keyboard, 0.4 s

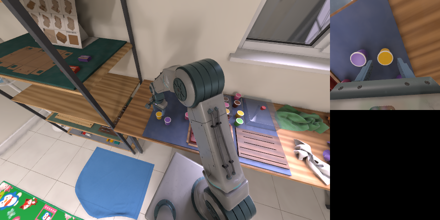R -42 630 452, 0 100 1, -82 -1 58, 62. Base. Camera 724, 0 81 59, 100 0 0

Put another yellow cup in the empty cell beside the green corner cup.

> a3 f23 s1
